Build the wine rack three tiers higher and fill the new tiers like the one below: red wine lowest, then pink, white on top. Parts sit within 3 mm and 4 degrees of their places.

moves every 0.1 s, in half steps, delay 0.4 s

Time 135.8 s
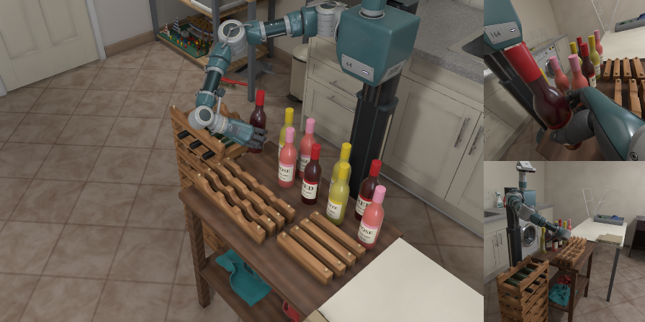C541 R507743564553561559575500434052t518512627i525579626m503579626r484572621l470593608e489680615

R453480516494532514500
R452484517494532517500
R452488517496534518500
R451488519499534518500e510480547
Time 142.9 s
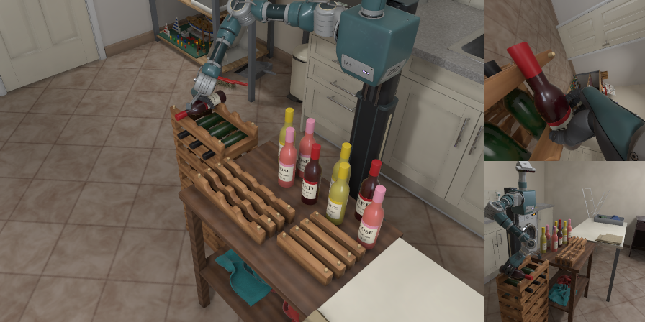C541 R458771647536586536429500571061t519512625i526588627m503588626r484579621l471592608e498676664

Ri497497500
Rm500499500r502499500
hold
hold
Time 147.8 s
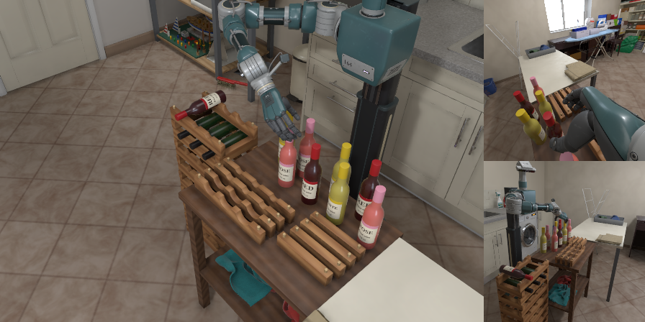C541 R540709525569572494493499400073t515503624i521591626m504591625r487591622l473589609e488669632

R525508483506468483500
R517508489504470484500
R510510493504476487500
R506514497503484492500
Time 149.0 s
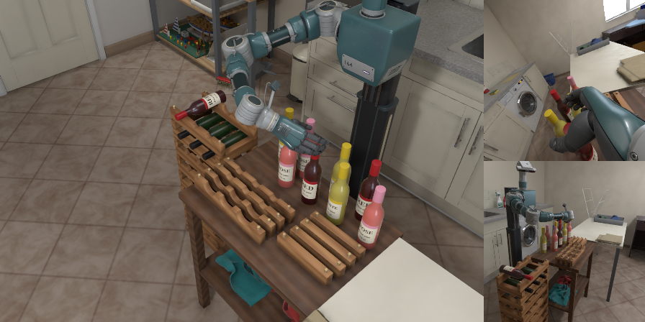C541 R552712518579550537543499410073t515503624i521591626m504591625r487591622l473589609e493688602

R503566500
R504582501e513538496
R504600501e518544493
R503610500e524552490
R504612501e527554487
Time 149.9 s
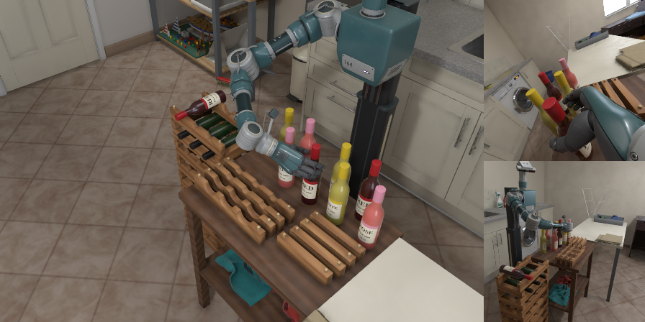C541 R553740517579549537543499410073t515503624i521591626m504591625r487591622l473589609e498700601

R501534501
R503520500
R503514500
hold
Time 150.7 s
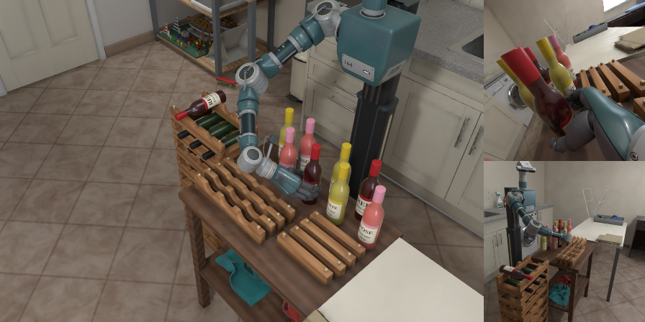C541 R553762517579550536542499409073t515503624i521591626m504591625r487591622l473589609e505712598

Rt502517500i500486500m500487500r500485500
Rt503527501i501487501m499491502r498487501
Rt503532498i502483499m500484497r498483499
Rt503534494i502483498m500484496r499484497
Rt502534494i502483498m500484496r500484497
Rt500534494r500484496
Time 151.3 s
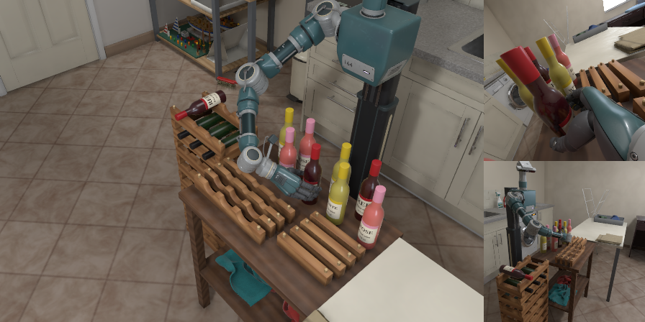C541 R553762517579550536542499409067t516506624i521588626m504588625r487588622l473589609e505712598

Rt499536494i500486499m500488498r500484496
Rm500490498r501485495
Rt500538493i500489499
hold
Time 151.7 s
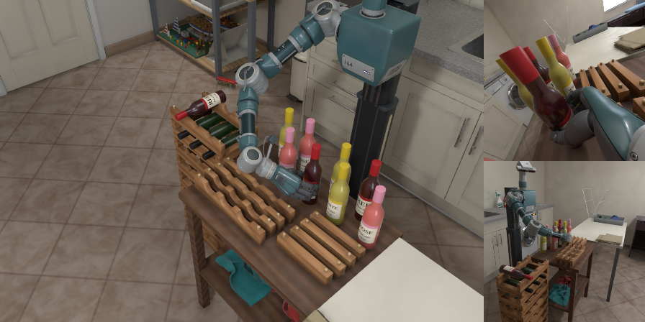C541 R552762517579550536542499409052t518513626i524580626m503580625r485575621l472589609e505712598

hold
R503482500
R503460500e483478506
R501430499497506503500e469462520
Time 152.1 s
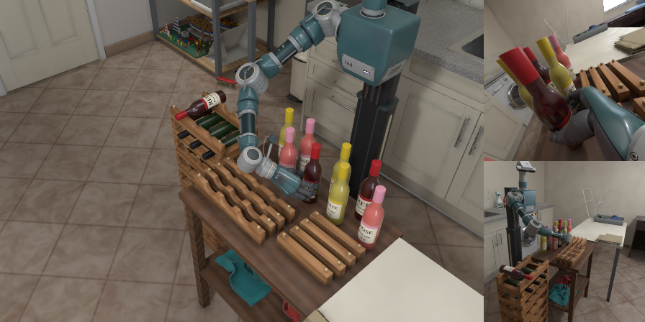C541 R553762518579550536542499409052t518512627i525579626m503579625r484572621l471589609e505712598

R499408499496514507500e460452537
R492392503496524513500e455440554
R484388504496530516500e453428561
R476390504494532517500e459420561
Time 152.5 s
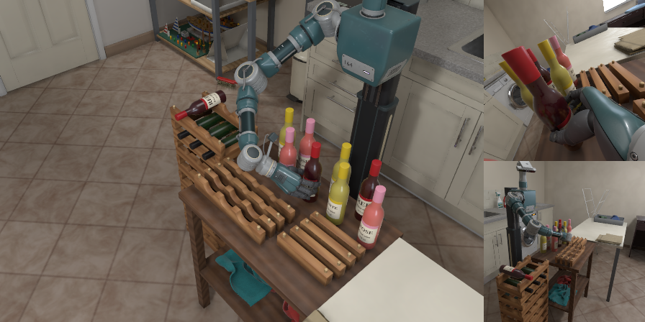C541 R552759518579550536542499409052t518512627i525579626m502579625r483571620l471589609e504710599

R469398506496534518500e466416557
R460410506497534517500e473416555
R452422509499534518500e482418550
R441432509500534520500e489422548
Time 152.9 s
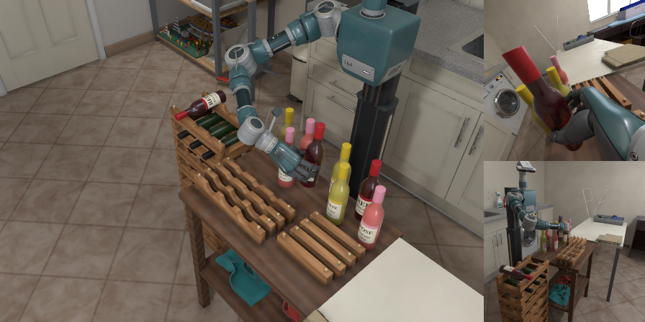C541 R550738518579558522527499404052t518512627i525579626m502579625r483571620l471589609e494698610

R435440509501534518500e494428545
R428452510503534517500
R418460512503534517500
R410470512504534518500e506450540
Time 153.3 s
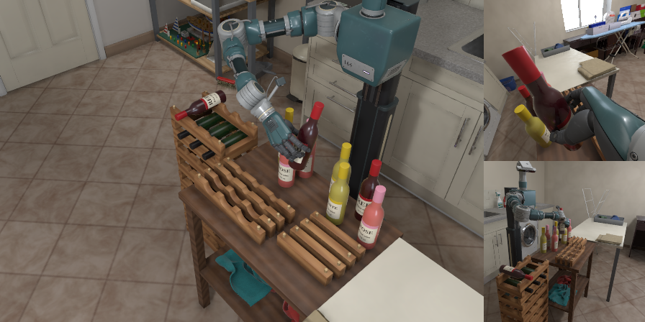C541 R541720518573569501502499400052t518512627i525579626m502579625r483571620l471589609e488679622

R405480513507534518500
R401490514509534517500
R397496516509534517500
R397498521509534517500
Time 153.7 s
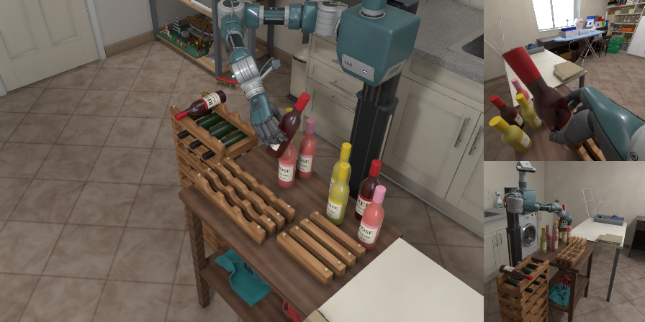C541 R524710520561578485477499403052t518512627i525579626m502579625r483571620l471589609e488665633

R404498529510534516500e506480520
R412498537511534517500e506482520
R421498543511534517500e507484524
R432498551513534516500
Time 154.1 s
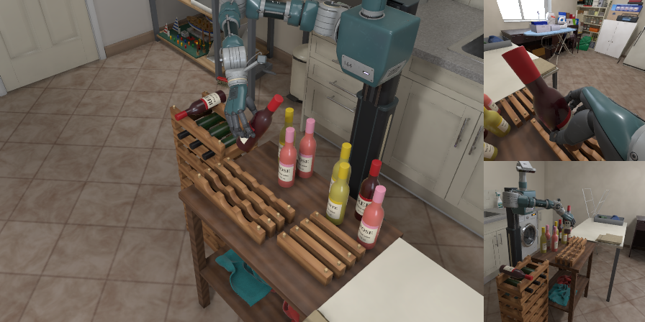C541 R502709523545586476453500412052t519512627i525579626m502579625r483571620l471589609e489658639

R441496560514534514500
R452494568516532513500
R459494575517532511500
R469492582518534510500e514494540
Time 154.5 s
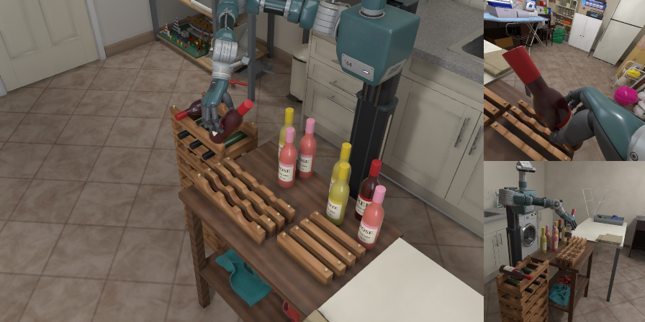C541 R481710531528592474432500426052t519512627i525579627m502579625r483571620l470590609e491654644

R478492591518534510500e517494542
R489492599520532508500e520502551
R497492605520532508500e523508554
R507492609520530506500e526512554
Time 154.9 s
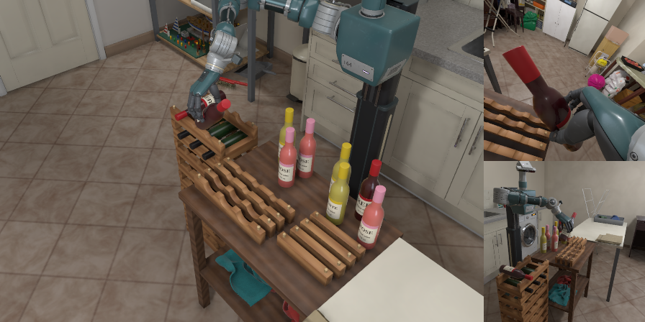C541 R468710545513597479416500445052t519512627i526579627m502579625r484571620l470590609e493654652

R513490609518530504500e528518556
R516494609520530503500e530524558
R519500609521530501500e531522554
R519508603523530500500
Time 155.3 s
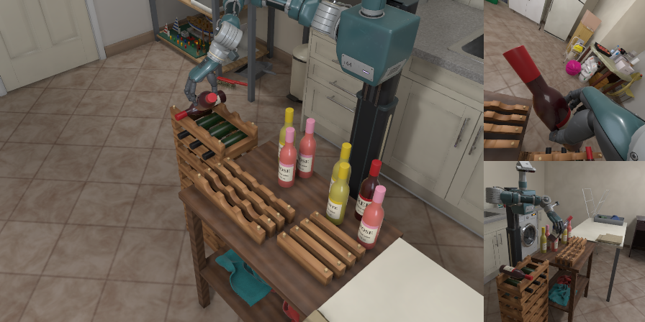C541 R464709567503600491405500468052t520512627i526580627m502579625r484571620l470590609e498654662

R519516598521532499500
R516526589521532499500
R513534581523534497500
R511542571524534496500
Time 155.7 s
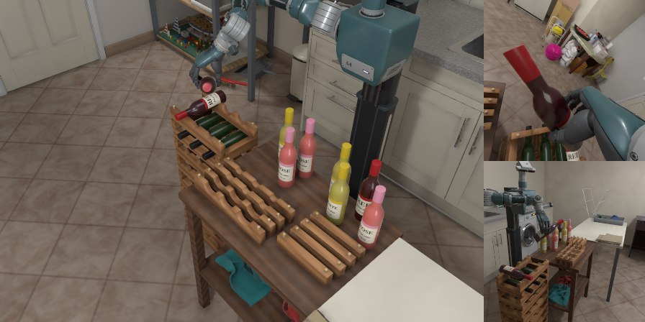C541 R466709591500600504400500491052t520512627i526580627m502579625r484571620l470590609e504658674

R511548562523532494500
R510556552520532494500
R509562545518534493500
R507568538520534491500
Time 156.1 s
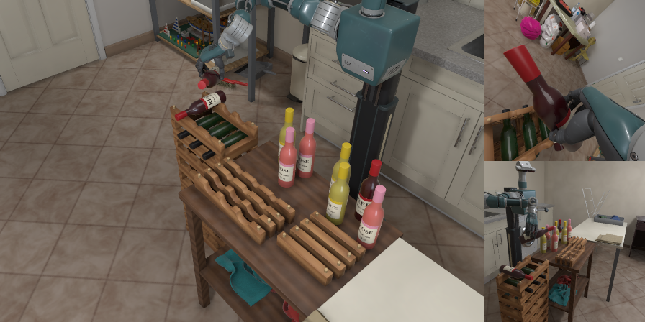C541 R469715611503598518401500516052t520512627i526580627m502579625r484571620l470590609e508663680

R503572531518532490500
R501578524518532490500
R501582518517532489500
R501582513514530489500
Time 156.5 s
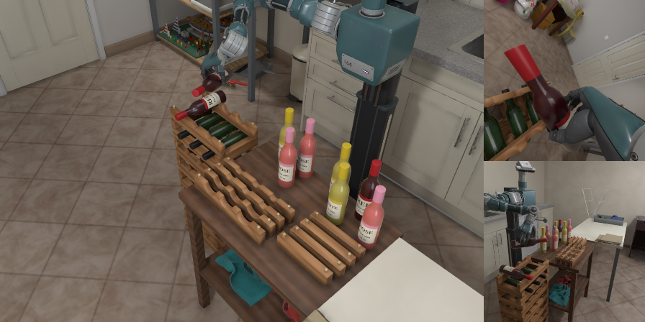C541 R470728624514594530408501540052t521513627i526580627m502579625r484570620l470590609e506664678

R500574506511526491500
R500558503508518494500
R501542501503510497500
R503520500500504500500
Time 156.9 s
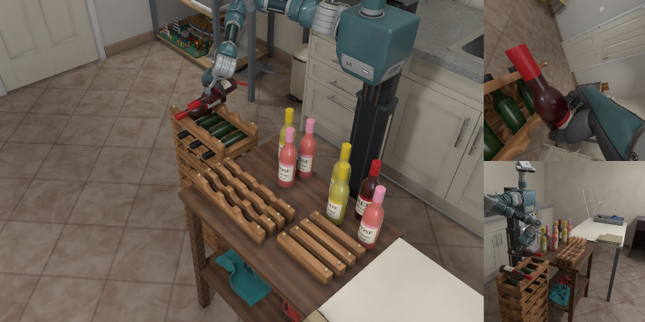C541 R471746630530588538421501561052t522513627i526580627m503579625r484570620l470590609e499665667

hold
hold
R501494499500500500500
hold
